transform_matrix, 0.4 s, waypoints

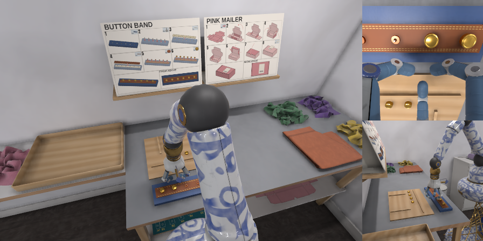R 444 49 48, -1 0 -100, 51 86 -1, 27, tips 0 -22 132, 19 10 132, -19 11 132. Base. Head -15 41. Camera 21 129 769, 73 -19 -66, -25 -97 0
matrix: -0.862 0.507 -0.007 0.444 0.507 0.862 -0.002 0.049 0.005 -0.006 -1.000 0.048; gripper: 0.027; thumb: 0.000 -0.022 0.132; index: 0.019 0.010 0.132; middle: -0.019 0.011 0.132
base: 0.000 0.000 0.000
head: -0.258 0.722

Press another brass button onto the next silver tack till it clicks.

matrix: -0.861 0.508 -0.003 0.575 0.508 0.861 -0.004 0.009 0.000 -0.005 -1.000 0.043; index: 0.018 0.010 0.132; middle: -0.018 0.011 0.132
base: 0.000 0.000 0.001
